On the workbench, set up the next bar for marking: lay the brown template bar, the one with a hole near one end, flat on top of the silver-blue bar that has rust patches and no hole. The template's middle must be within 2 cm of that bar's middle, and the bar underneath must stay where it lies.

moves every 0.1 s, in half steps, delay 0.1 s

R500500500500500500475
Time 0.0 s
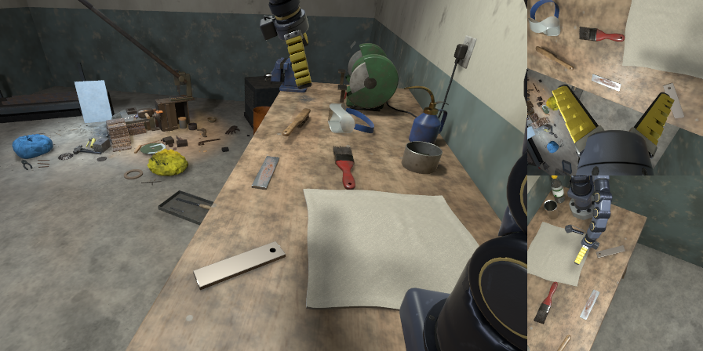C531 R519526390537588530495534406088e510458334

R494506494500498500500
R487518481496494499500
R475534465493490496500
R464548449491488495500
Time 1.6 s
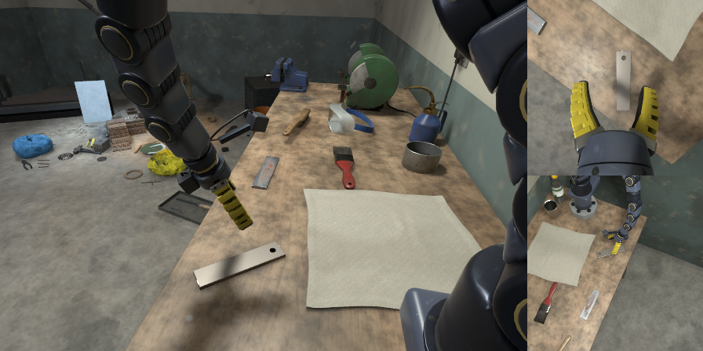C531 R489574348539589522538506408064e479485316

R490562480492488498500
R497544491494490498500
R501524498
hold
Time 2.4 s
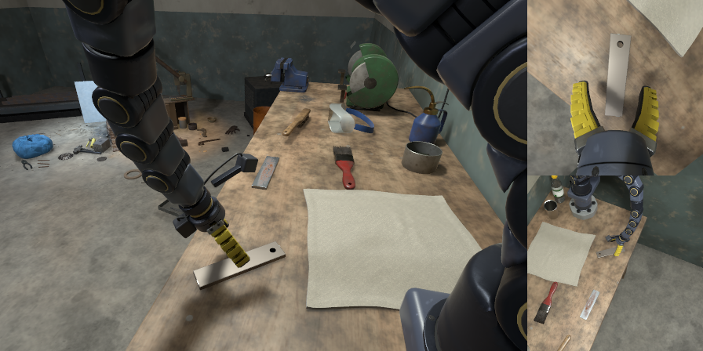C531 R488587345540590520546500411064e473497317

R520540509
R517542507
R511534504500498500500
R506524500500498500460
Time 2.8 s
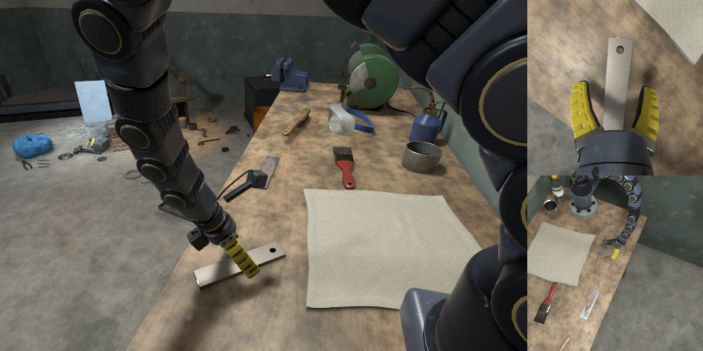C531 R492596346540589521546500411064e474506320

R500514500499500502460
R497506501499500502460
R500502500500500500460
R503504497499500497468
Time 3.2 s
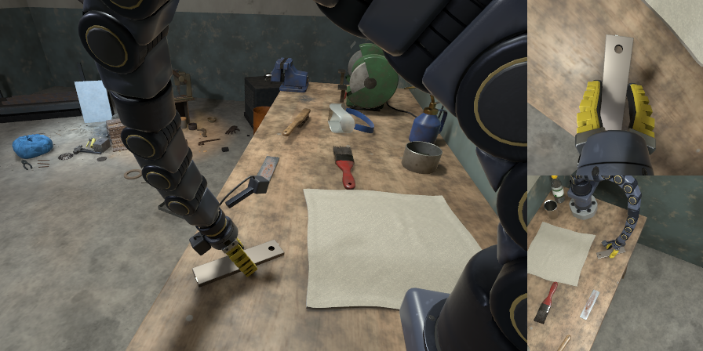C531 R492598347539590521546501411035e474507321

hold
hold
hold
hold
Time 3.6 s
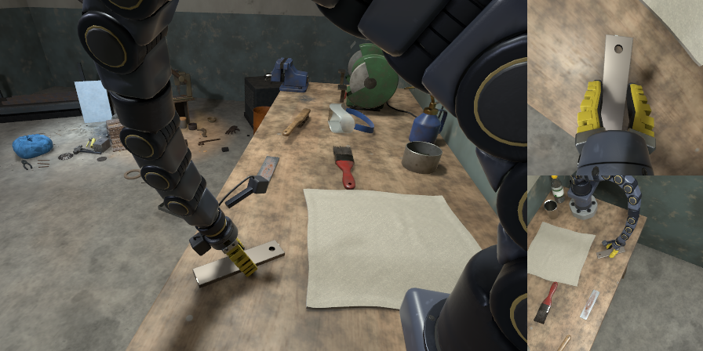C531 R492598347540590521546500411033e473507321

R502494501
R505482506
R509466524
R518456543500498500500
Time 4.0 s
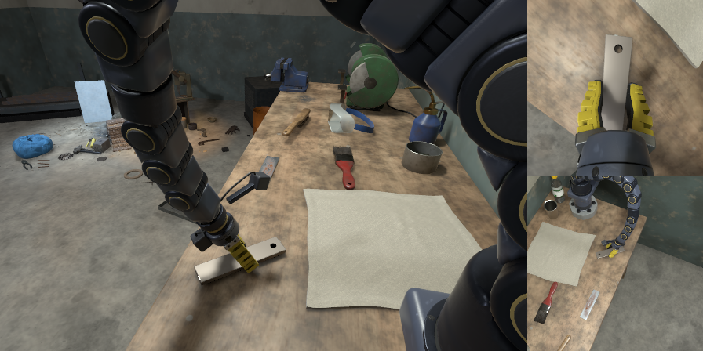C531 R493595348540590521546500411032e474506321

R528458565500492500500
R534466584500484500500
R538476592500474500500
R538484592500466500500
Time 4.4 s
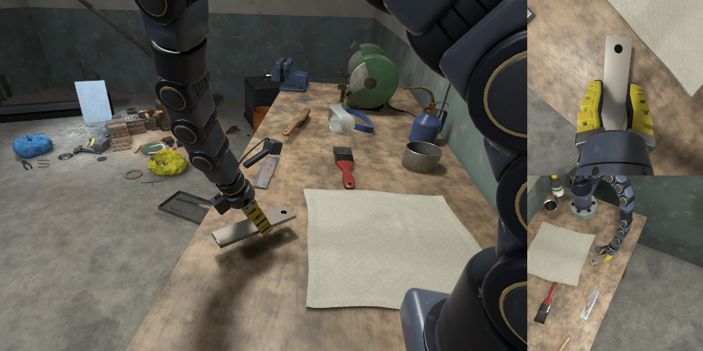C531 R499587363538590524554500416032e481498331

R534490584499464502500
R530494579499462502500
R529496574500462500500
R529498574502462501500
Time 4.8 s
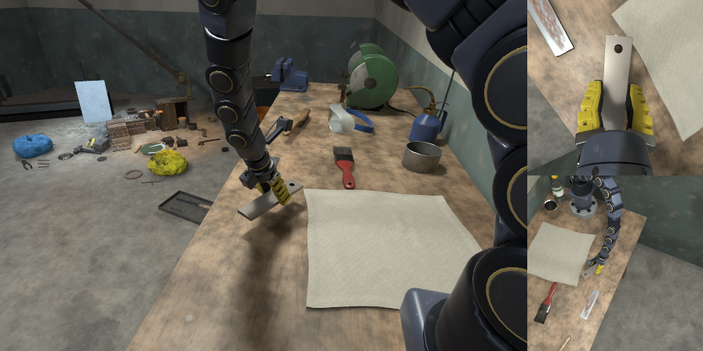C531 R507586382530590533575500433032e492497343

R531500575500462500500
R529500574499462502500
R529502581499462502500
R531504587499464502500
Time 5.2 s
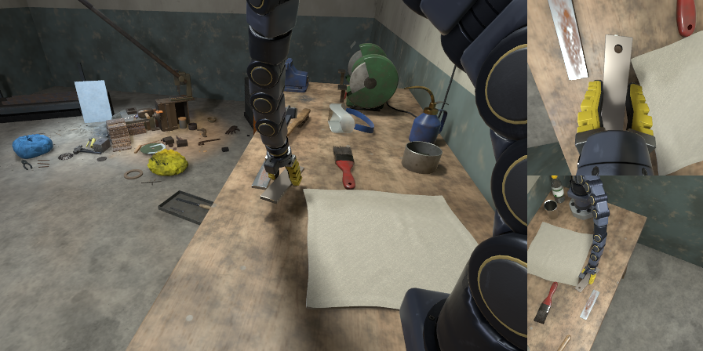C531 R514586398519590540590500457032e504498354

R534506591500470500500
R532504586502478501500
R526502565502486501500
R516500543
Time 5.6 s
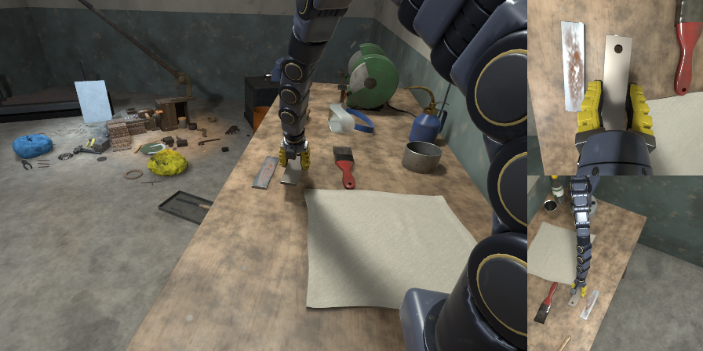C531 R522588417511590543597500475032e521502368

R506498521
R499498508
hold
hold
